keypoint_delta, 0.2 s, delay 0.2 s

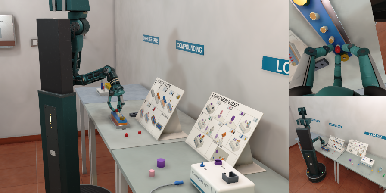R -175 577 2068, 0 100 0, -72 1 69, 26, tips 0 -21 152, 18 11 153, -18 11 153. Base. Camera 655, 0 23 97, 100 0 0

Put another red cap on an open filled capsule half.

R530475450500500495500499507t500500500i500500500m500500500 B500500500
